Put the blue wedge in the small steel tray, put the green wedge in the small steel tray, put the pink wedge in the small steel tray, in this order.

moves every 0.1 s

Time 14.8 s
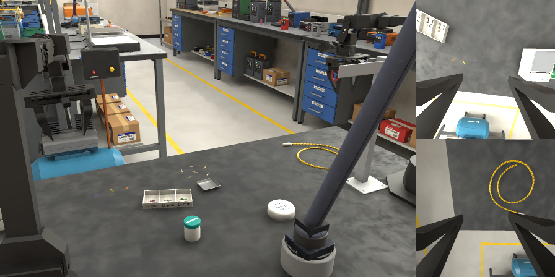C523 R612581532501600498411500454066 L422585446500600498411499455066

R499494501502500501500 L500492502502500500460
L505492501503500500460
L514492501504501500460
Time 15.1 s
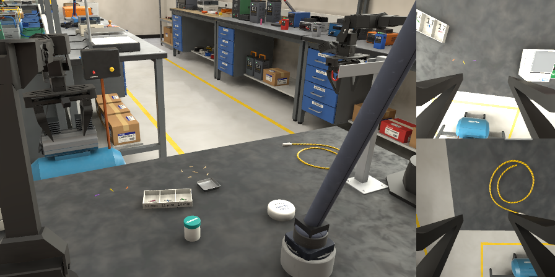C523 R612581532501600498411500454066 L422585446501600498411500455066

L529497500
L546503499505502500500
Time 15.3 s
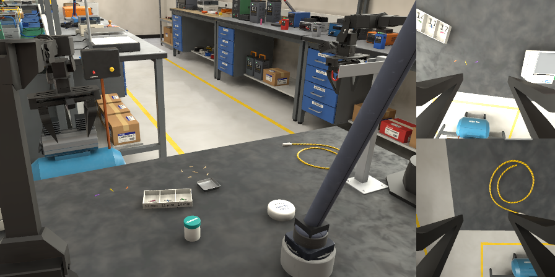C523 R612581532501600498411500454066 L426586446500600498411500455061

L562514499504503500500
L574528499502504499460
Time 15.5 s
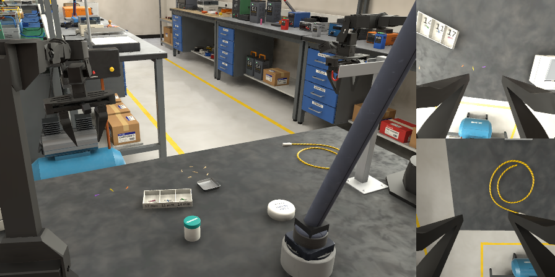C523 R612581532501600498411500454066 L435589446500600499411500455043

L582535499502504499468
L586537499502505499500
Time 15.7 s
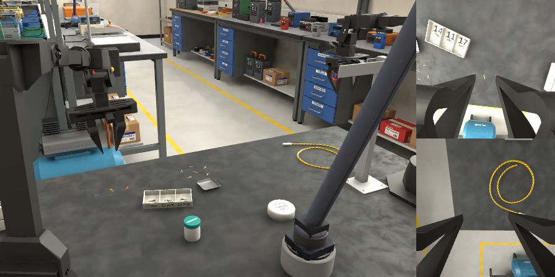C523 R612581532501600498411500454066 L448595446501600500410501457025

L582539499503505499500
L573538499503505499500
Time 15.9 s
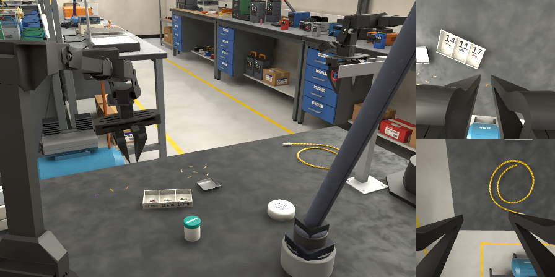C523 R612581532501600498411500454066 L461602445501600501408501460015

L559536499504504499500
L545534500503503499500
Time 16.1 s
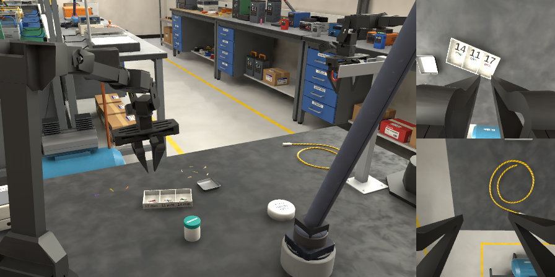C523 R612581532501600498411500454066 L470608445501600502408502462015

L532529500503502499500
L521523500503502500500
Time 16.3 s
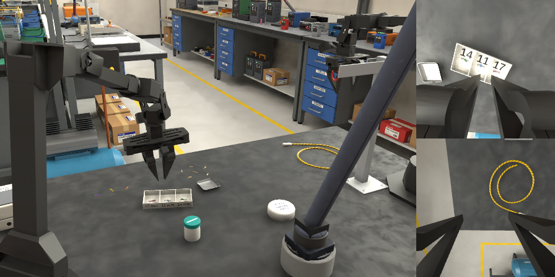C523 R612581532501600498411500454066 L475613445502600503407503463015

L512517501
L507511501
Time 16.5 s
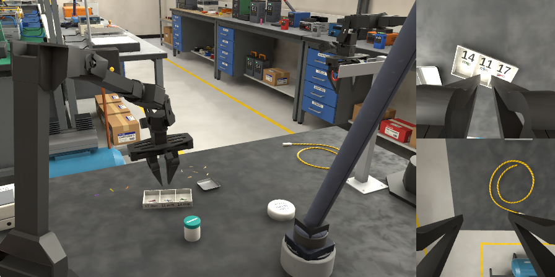C523 R612581532501600498411500454066 L477616445501600504407503464015

L504506502
hold
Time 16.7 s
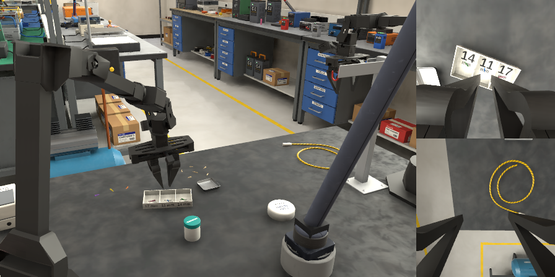C523 R612581532501600498411500454066 L477617445501600504407503464015

hold
hold
L502497502501500499500
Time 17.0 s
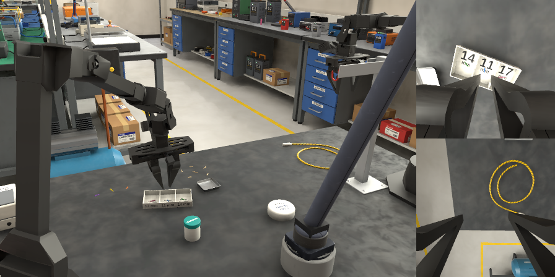C523 R612581532501600498411500454066 L477617445501600504407503464015

L501497505
L500497509500500498500
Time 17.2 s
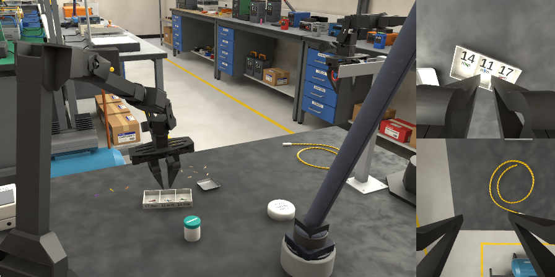C523 R612581532501600498411500454066 L477618445501600503407503464015

L500499513498499499500
L501501515496499499500
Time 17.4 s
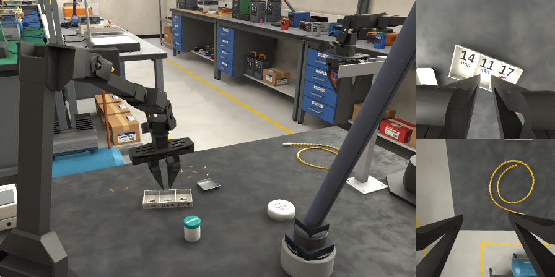C523 R612581532501600498411500454066 L477619446502600501407502463015

L502504515494499499500
L502506513494499499500
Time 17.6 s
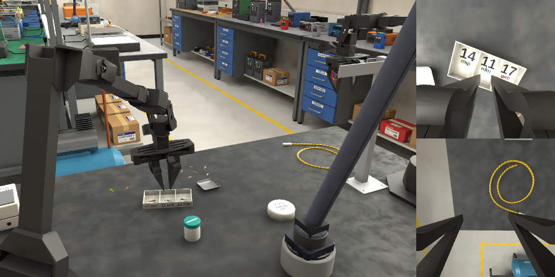C523 R612581532501600498411500454066 L477621447502600497407500463015

L501506510496499499500
L500504506498499499500
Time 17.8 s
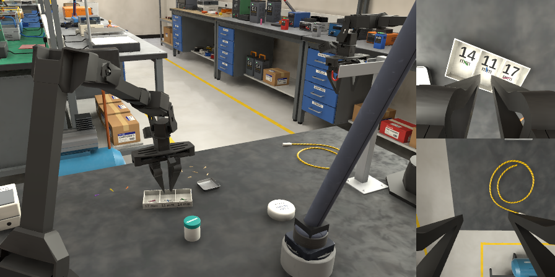C523 R612581532501600498411500454066 L477623448501600493407499463015

L500501504500500499500
hold
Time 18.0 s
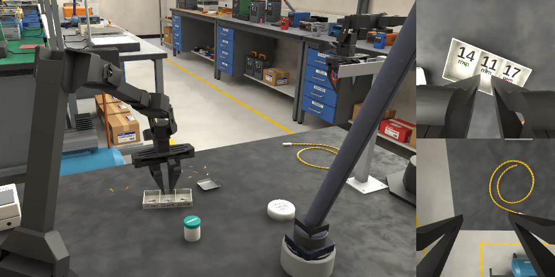C523 R612581532501600498411500454066 L477624448502600492407498463015

hold
hold
L503489505505500500500
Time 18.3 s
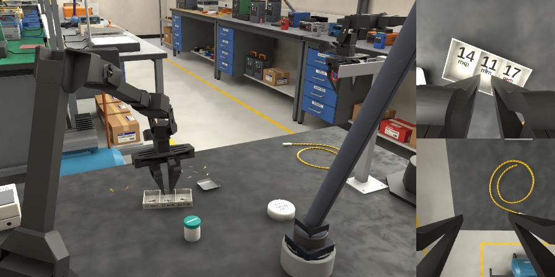C523 R612581532501600498411500454066 L477624448502600492407498463015

L505484505509501502500
L507486503512501504500
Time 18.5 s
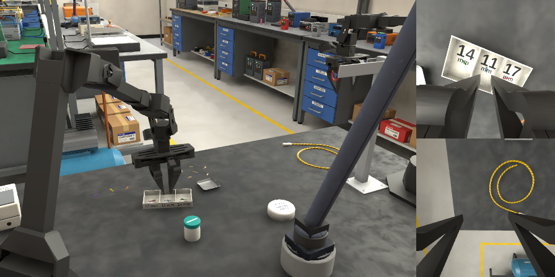C523 R612581532501600498411500454066 L477624448500600495407498462015

L509490500513501506500
L507501497509501506500
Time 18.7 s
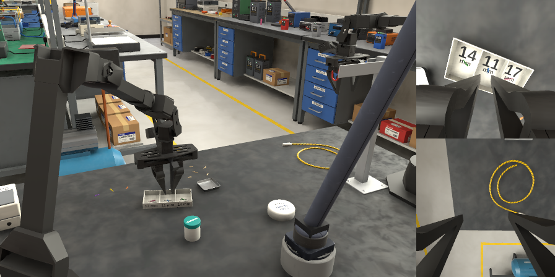C523 R612581532501600498411500454066 L478624448496600500407496462015

L503511497505501504500
L500510498502501502500
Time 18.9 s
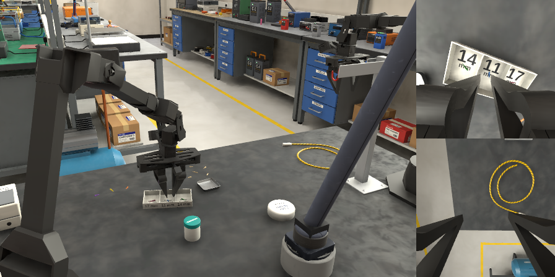C523 R612581532501600498411500454066 L479625447494600502407495463015

L499508500
L500504500
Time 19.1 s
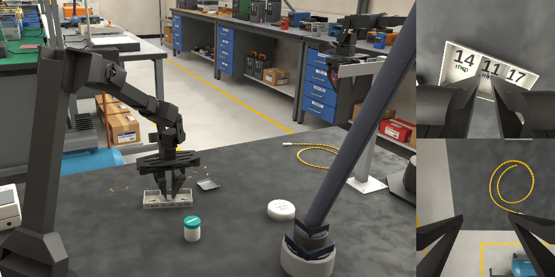C523 R612581532501600498411500454066 L478627447493600502407494463015

hold
hold
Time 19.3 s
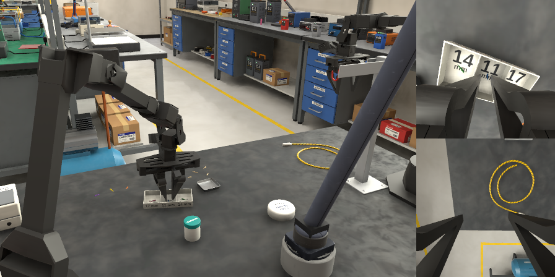C523 R612581532501600498411500454066 L478627447493600502407494463015

hold
L501496502501500499500
L501492504502500499491
L502491504
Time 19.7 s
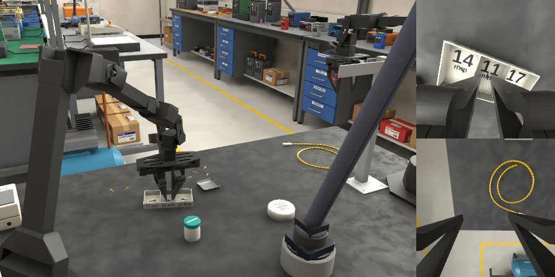C523 R612581532501600498411500454066 L478627447493600502407494463010

hold
hold
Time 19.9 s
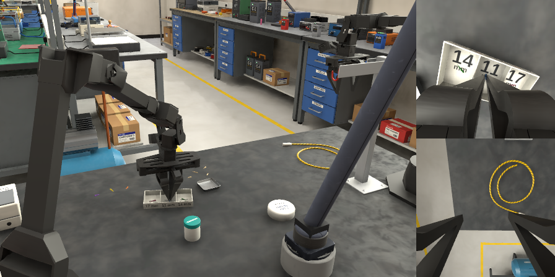C523 R612581532501600498411500454066 L478627447493600502407494463002

L502491505
L502489506503500498500
L503488508504500498500
L503487508
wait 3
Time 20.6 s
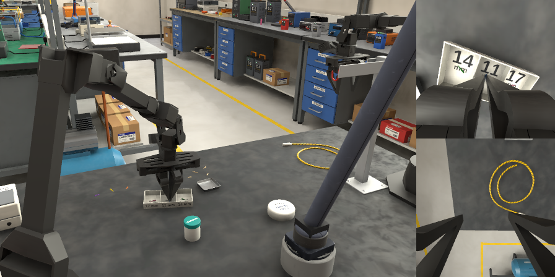C523 R612581532501600498411500454066 L478627447493600502407494463002

L502487508504500498513
hold
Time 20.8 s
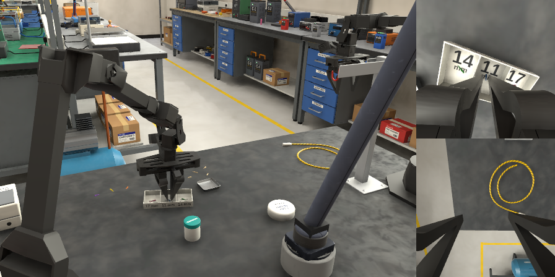C523 R612581532501600498411500454066 L478627447493600502407494463013

hold
hold
L502485507505500496500
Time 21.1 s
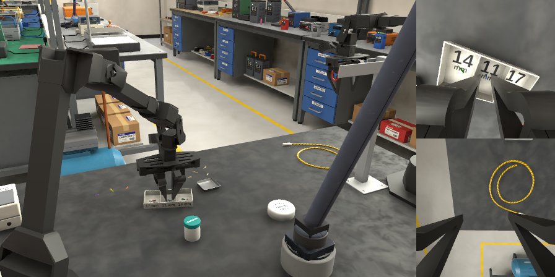C523 R612581532501600498411500454066 L478627447493600502407494463015

L501482507507500493500
L499485505507500491500
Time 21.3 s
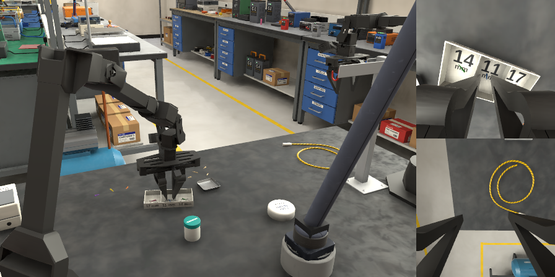C523 R612581532501600498411500454066 L479627447495600503407497464015

L497496502504500494500
L496504500501499497500
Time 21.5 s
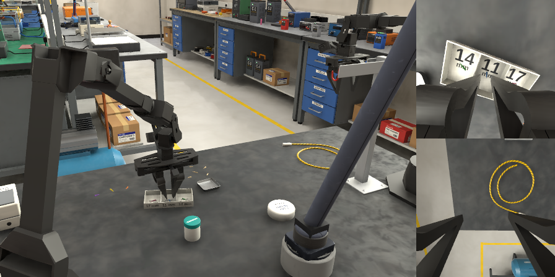C523 R612581532501600498411500454066 L478626447499600505407501464015

L498505501
L499504501500500499500
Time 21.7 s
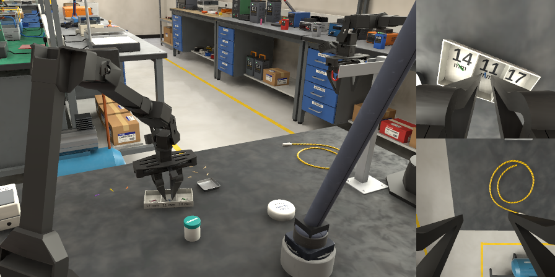C523 R612581532501600498411500454066 L478627447500600505407502463015

hold
hold
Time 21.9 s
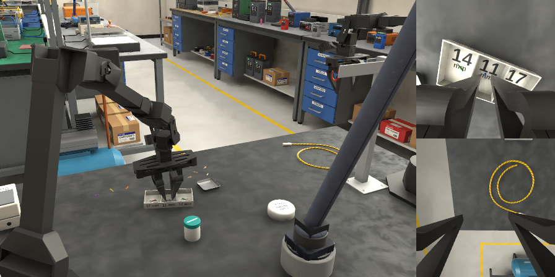C523 R612581532501600498411500454066 L478627447500600505407502463016

L501497503501500499500
L502493504502500499490
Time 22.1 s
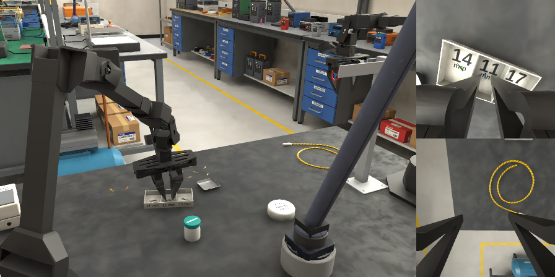C523 R612581532501600498411500454066 L478627447500600505407502463015

L502492504
hold
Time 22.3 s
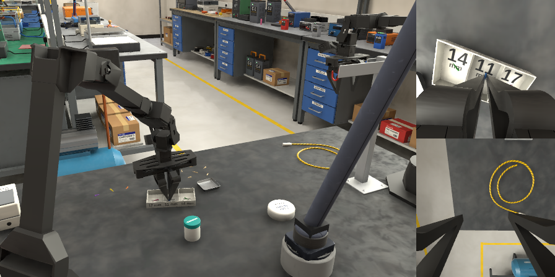C523 R612581532501600498411500454066 L478627447500600505407502463002

hold
L503491505
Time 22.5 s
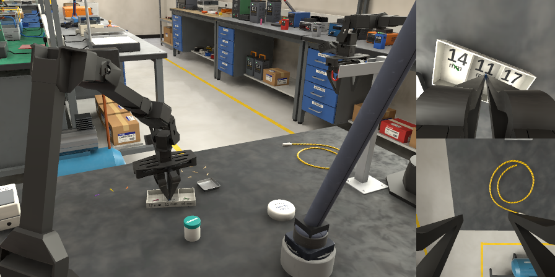C523 R612581532501600498411500454066 L478627447500600505407502463002

L503490506503500499500
L503488507
L503488507504500499500
hold
L504488507
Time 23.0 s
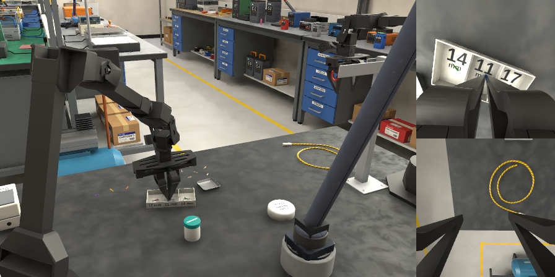C523 R612581532501600498411500454066 L478627447500600505407502463002

L504488507504500498500
hold
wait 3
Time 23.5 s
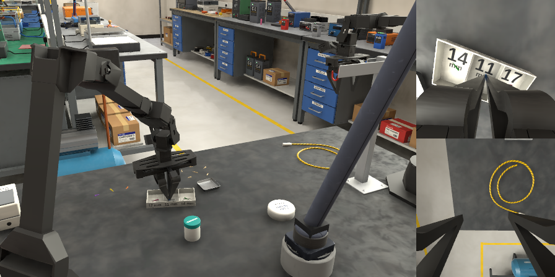C523 R612581532501600498411500454066 L478627447500600505407502463002

L504486507
L507475509505499498500
L512464512505497498500
